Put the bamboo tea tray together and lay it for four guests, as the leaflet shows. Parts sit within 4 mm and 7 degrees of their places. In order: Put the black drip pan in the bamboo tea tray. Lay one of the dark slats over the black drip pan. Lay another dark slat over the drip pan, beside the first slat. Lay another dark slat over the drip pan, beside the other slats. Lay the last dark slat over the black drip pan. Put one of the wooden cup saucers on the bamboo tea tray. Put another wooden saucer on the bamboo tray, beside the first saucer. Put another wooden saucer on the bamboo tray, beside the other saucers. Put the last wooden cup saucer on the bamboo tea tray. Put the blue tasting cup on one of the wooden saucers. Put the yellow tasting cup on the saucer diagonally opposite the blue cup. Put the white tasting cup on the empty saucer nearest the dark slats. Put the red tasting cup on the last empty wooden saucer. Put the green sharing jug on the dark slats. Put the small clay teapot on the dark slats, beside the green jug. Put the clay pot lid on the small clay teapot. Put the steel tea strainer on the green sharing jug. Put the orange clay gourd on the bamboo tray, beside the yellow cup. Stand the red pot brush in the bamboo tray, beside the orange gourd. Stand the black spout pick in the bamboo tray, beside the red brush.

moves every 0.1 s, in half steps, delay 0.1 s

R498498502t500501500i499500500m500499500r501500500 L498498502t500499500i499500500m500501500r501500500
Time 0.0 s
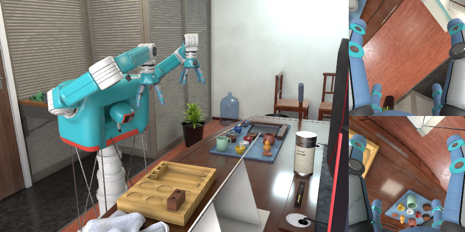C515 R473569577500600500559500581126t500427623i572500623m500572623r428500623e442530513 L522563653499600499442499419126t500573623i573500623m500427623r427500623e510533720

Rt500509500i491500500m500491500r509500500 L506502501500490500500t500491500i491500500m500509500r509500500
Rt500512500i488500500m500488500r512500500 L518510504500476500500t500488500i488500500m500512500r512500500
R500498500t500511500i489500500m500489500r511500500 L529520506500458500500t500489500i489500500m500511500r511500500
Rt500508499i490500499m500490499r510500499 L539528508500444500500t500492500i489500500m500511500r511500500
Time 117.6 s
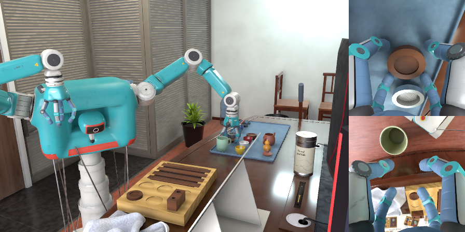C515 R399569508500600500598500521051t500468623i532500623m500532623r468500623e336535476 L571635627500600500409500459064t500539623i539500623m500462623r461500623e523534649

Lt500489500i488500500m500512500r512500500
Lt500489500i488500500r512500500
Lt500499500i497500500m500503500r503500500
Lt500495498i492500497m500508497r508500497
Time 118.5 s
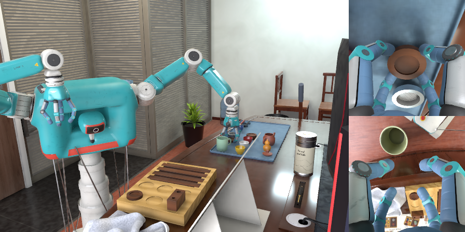C515 R399569508500600500598500521051t500468623i532500623m500532623r468500623e336535476 L571635627500600500409500459048t500531622i531500623m500469622r469500623e523534649

hold
L498496502
L497484504
L497468505
L494444499e476476518
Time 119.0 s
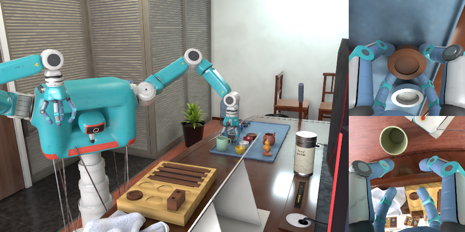C515 R399569508500600500598500521051t500468623i532500623m500532623r468500623e336535476 L571633627499600500409500459048t500531622i531500623m500469622r469500623e521532650

L488428487e469470520
L471434463e471470513
L452450435e476474505
L440466421
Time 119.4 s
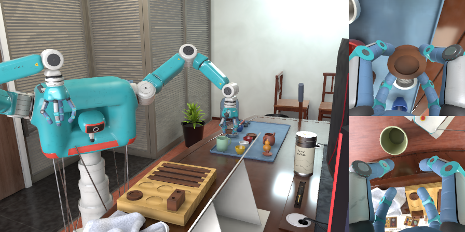C515 R399569508500600500598500521051t500468623i532500623m500532623r468500623e336534476 L566620622500600500409500459048t500531622i531500623m500469622r469500623e515526653

L437478416
L436488414500502500500
L436494412
L436498414
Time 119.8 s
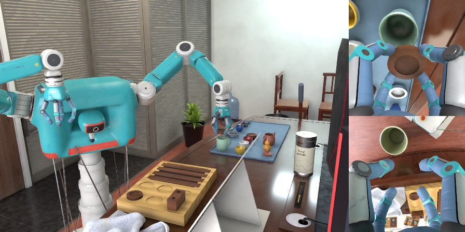C515 R399569508500600500598500521051t500468623i532500623m500532623r468500623e336534476 L554616605500600501409500460048t500531622i531500623m500469622r469500623e516524652

L436498414
L436500414498500500500
L436502414
L436502414
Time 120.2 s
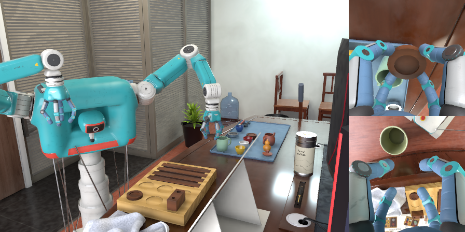C515 R399569508500600500598500521051t500468623i532500623m500532623r468500623e336534476 L538617584500600501408500460048t500531622i531500623m500469622r469500623e525532645

L436502414
L434504413500502502500
L434504411
L434504411
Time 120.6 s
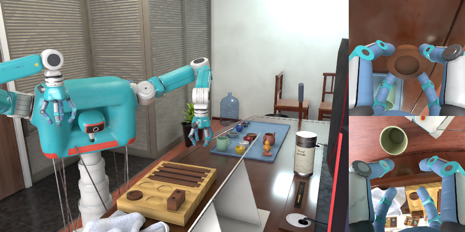C515 R399569508500600500598500521051t500468623i532500623m500532623r468500623e336534476 L524618565499600501408500461048t500531622i531500623m500469622r469500623e538552631

L434502413498500500500e530582394
L433502415498502500500e515566387
L433502415e502558380
L433504415e490552380
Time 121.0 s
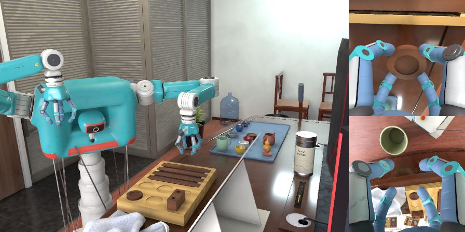C515 R399569508500600500598500521051t500468623i532500623m500532623r468500623e336535476 L510619546500600500408500462048t500531622i531500623m500469622r469500623e542569607

L433504415e479538382
L435504416500502500500e472532388
L435502416
L433502415
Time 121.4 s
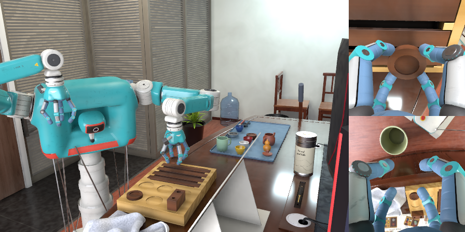C515 R399569508500600500598500521051t500468623i532500623m500532623r468500623e336535476 L496620527499600500407500462048t500531622i531500623m500469622r469500623e536576582

L433502415498502500500
L435504416
L437504418
L443502427
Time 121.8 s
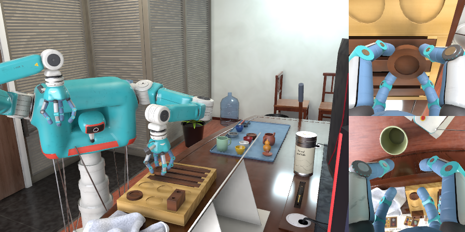C515 R399569508500600500598500521051t500468623i532500623m500532623r468500623e336535476 L481622507499600500407499463048t500531622i531500623m500469622r469500623e523578561

L451502439498502498500
L471506463
L489508485
L498506498
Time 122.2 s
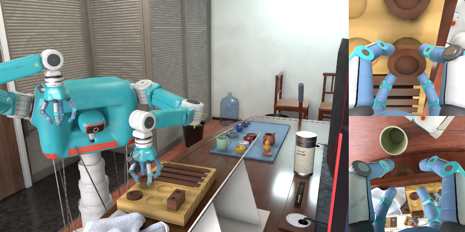C515 R399569507500600500598500521051t500468623i532500623m500532623r468500623e336535476 L473623496500600500407500464048t500531622i531500623m500469622r469500623e515578553

hold
hold
Li482501494r518501494
hold
L499500504
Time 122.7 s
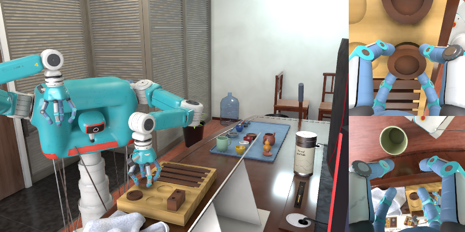C515 R399569508500600500598500521051t500468623i532500623m500532623r468500623e336535476 L473624496500600500407500464048t500531622i531500623m500469622r469500623e516579553

L499506506
L499508506
L499508504i482501494r518501494
L500506502i482501494r518501494
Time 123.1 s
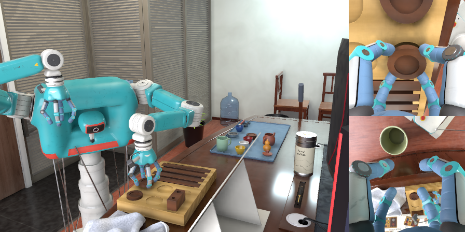C515 R399569508500600500598500521051t500468623i532500623m500532623r468500623e336535476 L473626497500600500407500464048t500531622i531500623m500469622r469500623e516580554

Li482501494r518501494
Lt500492498i489501497m500511497r511501497
Lt500499500i498500500m500502500r502500500
Lt500501500i501500500m500499500r499500500
Lt500502500i502500500m500498500r498500500
Lt500503500i503500500m500497500r497500500
Lt500505500i505500500m500495500r494500500
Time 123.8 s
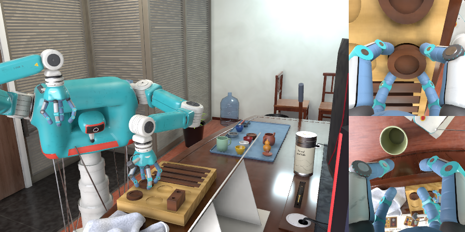C515 R399569508500600500598500521051t500468623i532500623m500532623r468500623e336535476 L473627497500600500407500464053t500533623i533500623m500467623r467500623e516580554

Li506500500m500495500r493500500
Li507500500r493500500
Lt500502500r494500500
Li504500500
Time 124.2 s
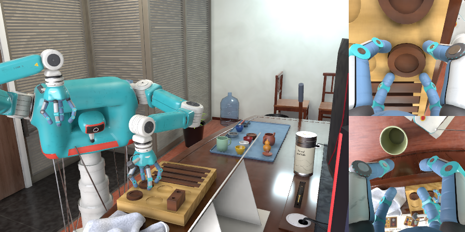C515 R399569508500600500598500521051t500468623i532500623m500532623r468500623e336535476 L473627497500600500407500464062t500538623i538500623m500462623r461500623e516580554

hold
hold
L500486502i501500501r499500501
L503472505500498500500r500500501
L518464522500494500500i498500500r502500500
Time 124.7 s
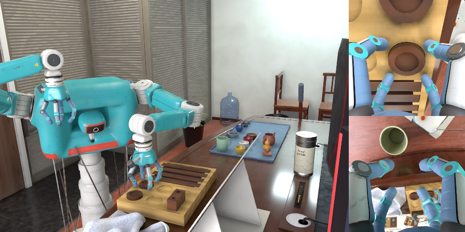C515 R399569507500600500598500521051t500468623i532500623m500532623r468500623e336535476 L473624497500600500407500463063t500538623i542500623m500462623r458500623e516579554

L535464540500488500500r503500500
L555474560500482500500
L569486575500480502500
L575494582500478502500i499500500
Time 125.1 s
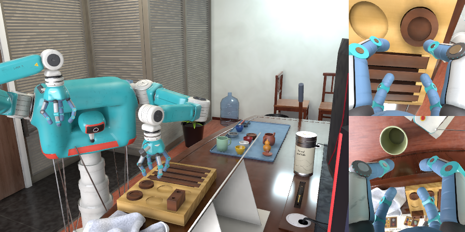C515 R399569507500600500598500521051t500468623i532500623m500532623r468500623e336535476 L484619509500600499412500452063t500539623i540500623m500462623r461500623e527577566

L575494584502476500500
L573494582502476500500
L574494580500478500500
L575494582500476500500
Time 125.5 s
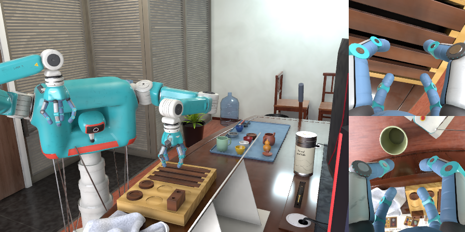C515 R399569507500600500598500521051t500468623i532500623m500532623r468500623e336535476 L501619527500600500422499438063t500539623i539500623m500462623r461500623e538574588

L573492582502476500500
L573492582502478500500
L575494582500478500500
L575494582500476500500
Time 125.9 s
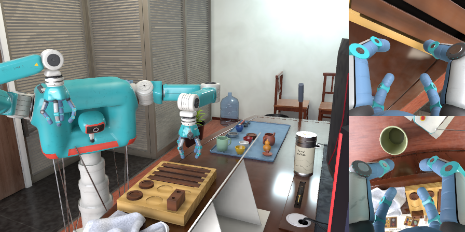C515 R399569507500600500598500521051t500468623i532500623m500532623r468500623e336535476 L515618543499600500432500426063t500539623i539500623m500462623r461500623e542568606

L573494582500476500500
L573494582500478500500
L575494582500478500500
L575492582500476500500
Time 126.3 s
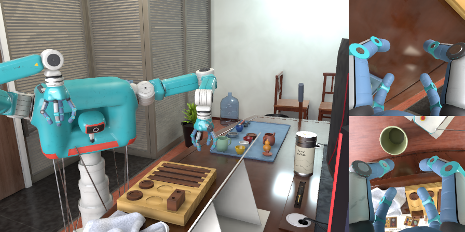C515 R399569508500600500598500521051t500468623i532500623m500532623r468500623e336535476 L534617563499600500448499414063t500539623i539500623m500462623r461500623e537550634

L575494582500476500500
L575494582500476500500
L575496584502478500500
L573498584502478498500
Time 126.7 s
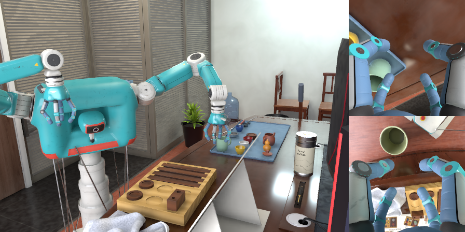C515 R399569508500600500598500521051t500468623i532500623m500532623r468500623e336535476 L550616580499600500464499407063t500539623i539500623m500462623r461500623e528535643

L573498584500476498500
L573498582500476500500
L573498582500478500500
L573500582500478500500
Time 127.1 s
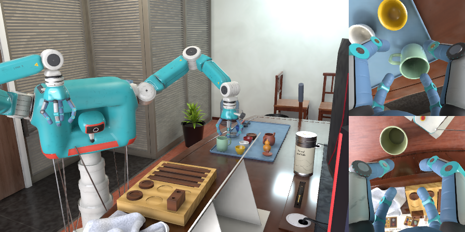C515 R399569508500600500598500521051t500468623i532500623m500532623r468500623e336535476 L567616598499600500481499402063t500539623i539500623m500462623r461500623e523530645

L573500584502476500500
L571506582502476500500
L572514580500478498500
L572520580500478498500
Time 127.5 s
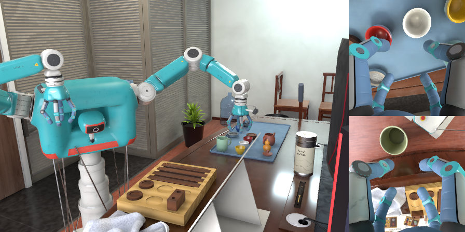C515 R399569508500600500598500521051t500468623i532500623m500532623r468500623e336535476 L583618616500600500499500400063t500539623i539500623m500462623r461500623e525533645

L568524579500478500500
L561524571500480500500
L553520560502484498500
L536512542502488498500
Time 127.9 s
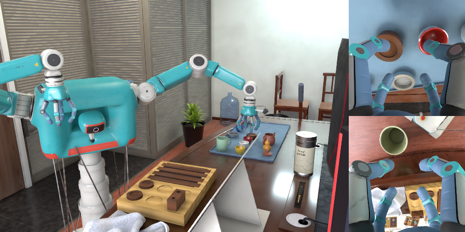C515 R399569508500600500598500521051t500468623i532500623m500532623r468500623e336535476 L597623631499600500514500401063t500539623i539500623m500462623r461500623e531543643

L520504522
L508500510500498500500
hold
hold
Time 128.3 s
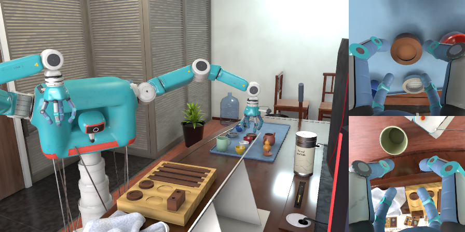C515 R399569508500600500598500521051t500468623i532500623m500532623r468500623e336535476 L600624634499600500517500401063t500539623i539500623m500462623r461500623e533546642

hold
L502506500500500498500
L504518501
L502526500498500498500
L500528500
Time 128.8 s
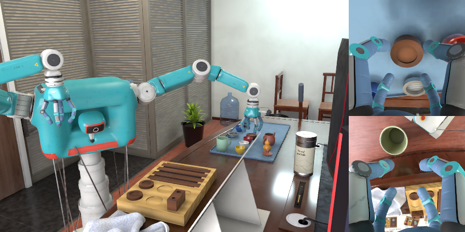C515 R399569508500600500598500521051t500468623i532500623m500532623r468500623e336535476 L600627634500600500517500401063t500539623i539500623m500462623r461500623e533548642

L498524500
L500516500
hold
L500500502
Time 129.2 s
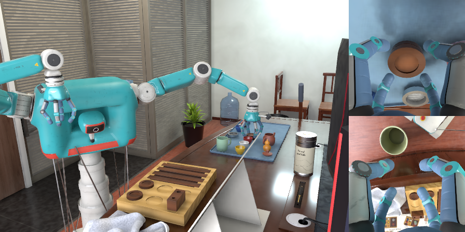C515 R399569508500600500598500521051t500468623i532500623m500532623r468500623e336535476 L600632634501600499517499401063t500539623i539500623m500462623r461500623e534550642

Lt500496500i496500500m500504500r504500500
Lt500489500i488500500m500511500r512500500
Lt500489500m500511500r512500500
Lt500499500i497500500m500502500r503500500
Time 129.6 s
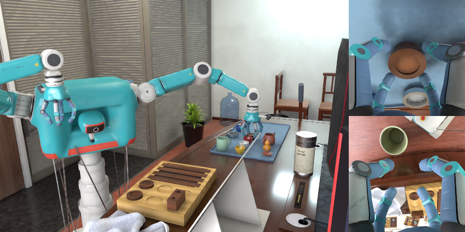C515 R399569508500600500598500521051t500468623i532500623m500532623r468500623e336535476 L600632634501600499517499401056t500535623i536500623m500465623r464500623e534550642

Lt500496498i493500497m500508497r508500497
Lt500490496i485500494m500516494r516500494
Lt500486495i481500493m500520493r520500492
Li483500494m500518494
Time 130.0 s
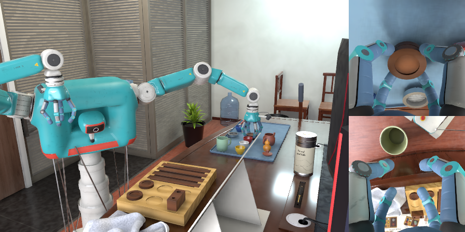C515 R399569508500600500598500521051t500468623i532500623m500532623r468500623e336535476 L600632634501600499517499401049t500531622i531500622m500469622r469500623e534550642

Lt500488496
hold
hold
L497484504
L495470505
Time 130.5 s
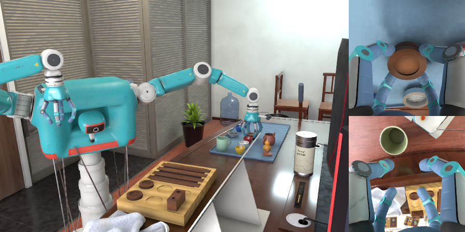C515 R399569508500600500598500521051t500468623i532500623m500532623r468500623e336535476 L600631634501600499517499401048t500531622i531500622m500469622r469500623e534549642

L485454491
L473448470502500502500
L457456442
L442468423500502500500
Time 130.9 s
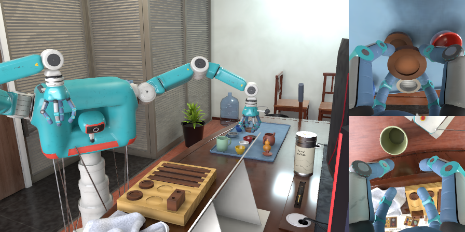C515 R399569508500600500598500521051t500468623i532500623m500532623r468500623e336535476 L594622628500600500517500401048t500531622i531500622m500469622r469500623e530540644

L435474416e477462514
L434476413
L434482413
L434486413
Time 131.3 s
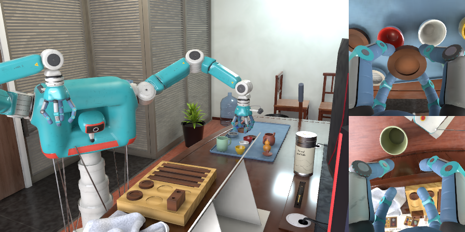C515 R399569508500600500598500521051t500468623i532500623m500532623r468500623e336535476 L580617609501600500516500401048t500531622i531500622m500469622r469500623e526533646

L434490411r518501494
L434494411
L434498413500502500500
L432498411
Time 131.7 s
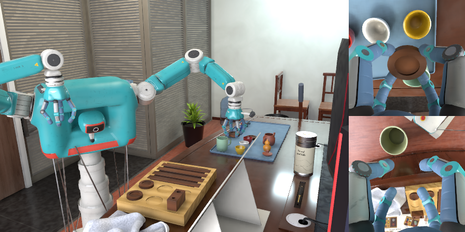C515 R399569508500600500598500521051t500468623i532500623m500532623r468500623e336535476 L565616589501600501515500401048t500531622i531500622m500469622r469500623e527535644

L434496411
L434498411498500502500
L432500413
L432500413
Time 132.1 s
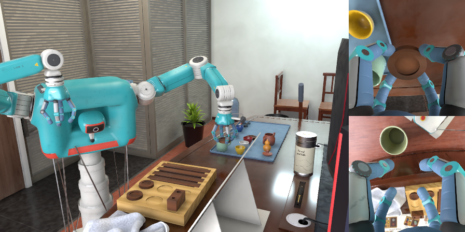C515 R399569508500600500598500521051t500468623i532500623m500532623r468500623e336535476 L552616572500600500514500401048t500531622i531500622m500469622r469500623e532542640

L434502411500502500500
L434502411
L432500413
L432500413
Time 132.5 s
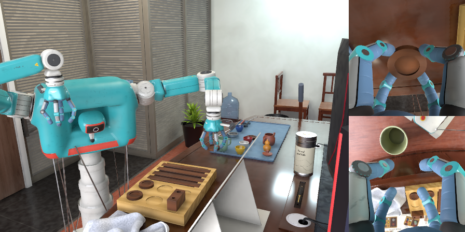C515 R399569508500600500598500521051t500468623i532500623m500532623r468500623e336535476 L536617550500600500514500401048t500531622i531500622m500469622r469500623e541561622

L432502413
L432502413500502500500i483501495r518501494
L432502413i483501495r518501494
L432500413i483501495r518501494
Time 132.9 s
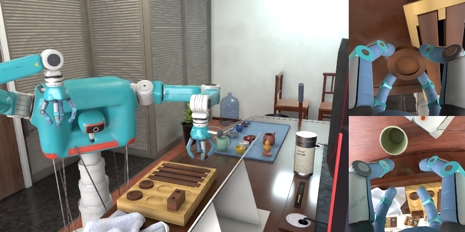C515 R399569508500600500598500521051t500468623i532500623m500532623r468500623e336535476 L521618531500600500513500401048t500531622i531500622m500469622r469500623e541572600

L432500413i483501494r518501494
L433502415498502500500i483501494r518501494
L433502415i483501494r518501494
L431502415i483502494r518502494
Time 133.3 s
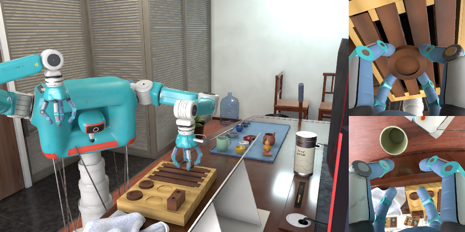C515 R399569508500600500598500521051t500468623i532500623m500532623r468500623e336535476 L507619512500600500512500401048t500531622i530500622m500469622r469500623e534577577

L432500413500502500500i483502494r518502494
L435502416i483502494r518502494
L445506430i483502494r518502494
L456510446498500498500i483502494r518502494
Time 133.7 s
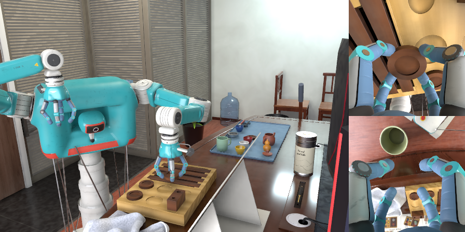C515 R399569507500600500598500521051t500468623i532500623m500532623r468500623e336535476 L493621494500600500511500401048t500531622i530500622m500469622r469500623e521577559

L473514470i483502494r518502494
L490516490i483502494r518502494
Li483502494r518502494
Li483502494r518502494
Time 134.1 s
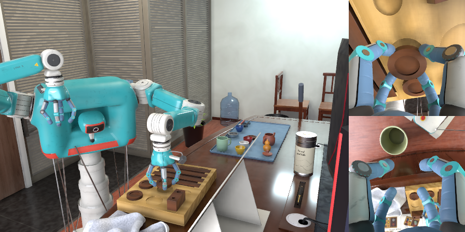C515 R399569508500600500598500521051t500468623i532500623m500532623r468500623e336535476 L489624489501600500511500401048t500531622i530500622m500469622r469500623e517578555

Li483502494r518502494
L500498502i483502494r518502494
Li483502494r518502494
Li483502494r518502494
L500498500i483502494r518502494
L502504500i483502494r518502494
L502508500i483502494r518502494
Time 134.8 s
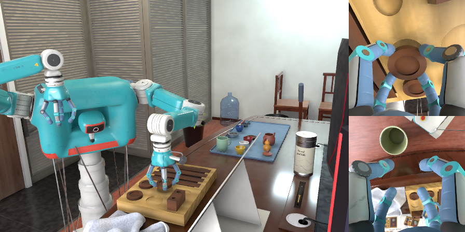C515 R399569508500600500598500521051t500468623i532500623m500532623r468500623e336535476 L490624489501600500511500401048t500531622i530500622m500469622r469500623e517579555

L502508500i483502494r518502494
L500508500i483502494r518502494
L500506500i483502494r518502494
Li483502494r518502494
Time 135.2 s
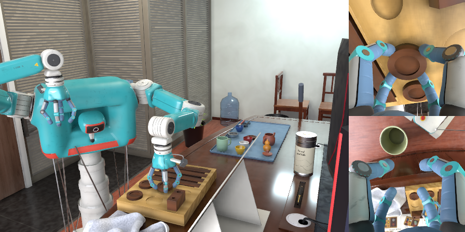C515 R399569508500600500598500521051t500468623i532500623m500532623r468500623e336535476 L490627489500600500512500401048t500531622i530500622m500469622r469500622e517580555

L500498502t500494499i491501498m500509498r509501498
Lt500501500i499500500m500501500r500500501
Lt500501500i501500500m500499500r499500500
Lt500502500i502500500m500497500r497500500
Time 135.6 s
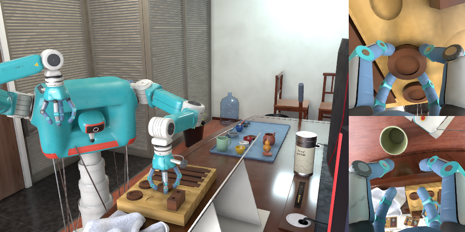C515 R399569508500600500598500521051t500468623i532500623m500532623r468500623e336535476 L490627489500600500512500401050t500532623i531500623m500469622r469500623e517580555

L498498502t500503500i503500500m500497500r496500500
Lt500505500i505500500m500495500r494500500
Li506500500r492500501
Li504500500m500496500r492500500
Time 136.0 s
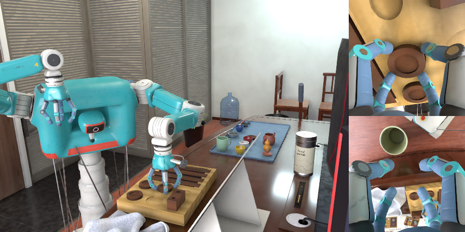C515 R399569508500600500598500521051t500468623i532500623m500532623r468500623e336535476 L490627489500600500512500401059t500536623i536500623m500465623r465500622e517580555

Lt500502500i503500500m500497500r492500500
hold
Lr495500501
Lr497500501
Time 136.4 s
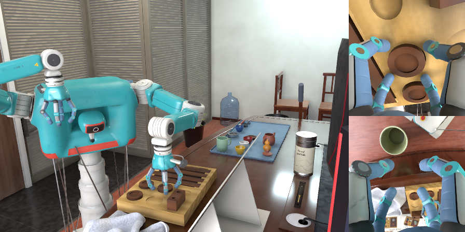C515 R399569508500600500598500521051t500468623i532500623m500532623r468500623e336535476 L490627489500600500511500401064t500539623i539500623m500461623r458500623e517580555

Lr498500501
Lt500501501m500499501r499500501
hold
Lr500500501
L500488502
L503474505t500499500i499500500m500501500r502500500
L516464522t500496499i495500500m500505499r505500499
